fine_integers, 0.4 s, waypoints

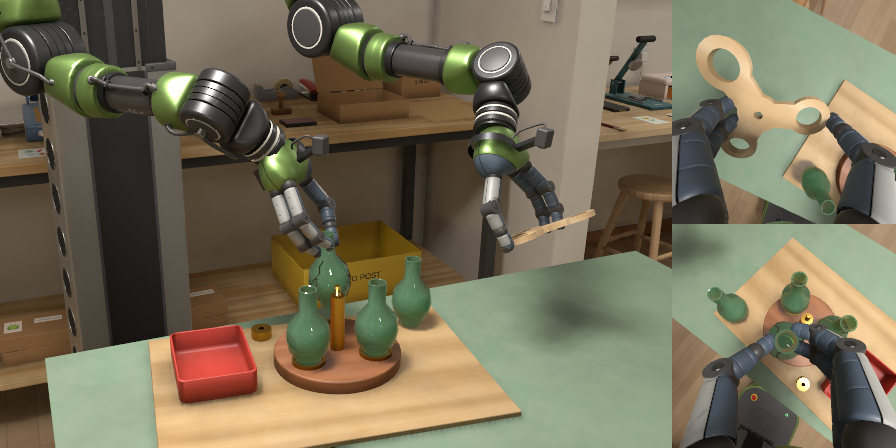R 569 92 165, 51 27 -82, 52 -85 4, 16, tips 0 -16 145, 12 16 146, -12 17 146. L 707 340 174, 49 11 -87, 21 -98 0, 94, tips 0 54 145, 12 -57 147, -12 -57 146. Base. Camera 1417 -418 561, -79 49 -35, 53 85 1
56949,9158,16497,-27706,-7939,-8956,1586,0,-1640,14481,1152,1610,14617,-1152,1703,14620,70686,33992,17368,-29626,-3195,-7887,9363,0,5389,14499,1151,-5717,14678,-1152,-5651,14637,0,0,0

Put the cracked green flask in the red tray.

56923,-5904,15449,-29335,-5628,-8186,119,0,-1043,14281,1152,1091,14443,-1151,1138,14442,70683,33951,17397,-29624,-3194,-7888,7903,0,789,13699,1151,-1665,14281,-1151,-1651,14237,-3,-9,-1
